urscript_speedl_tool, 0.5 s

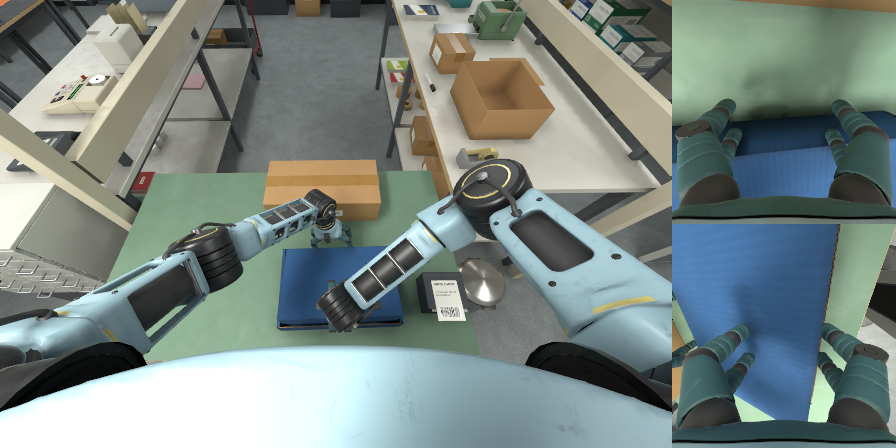R 9 682 139, 0 98 21, 2 21 -98, 70, tips 18 -43 131, 19 43 131, -19 44 131, -19 -43 131. L -11 748 358, 14 99 0, 99 -14 2, 100, tips 19 58 131, 19 -58 131, -19 -58 131, -19 58 131. Base. Head 0 60. Camera 803, 0 87 50, 100 0 0

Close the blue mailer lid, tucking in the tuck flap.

speedl(in_tool([0.000, 0.015, 0.027, 0.07, 0.00, -0.01]), a=5) # right
rq_move(127) # right
set_thumb([0.000, -0.006, 0.000]) # right
set_index([0.000, 0.007, 0.000]) # right
set_middle([0.000, 0.007, 0.000]) # right
set_ring([0.000, -0.005, 0.000]) # right
speedl(in_tool([0.000, 0.000, 0.000, 0.00, 0.00, 0.00]), a=5) # left
rq_move(28) # left
set_thumb([0.000, 0.000, 0.000]) # left
set_index([0.000, 0.000, 0.000]) # left
set_middle([0.000, 0.000, 0.000]) # left
set_ring([0.000, 0.002, 0.001]) # left
set_base([0.000, 0.000, 0.000])
set_head([0.00, 0.00])
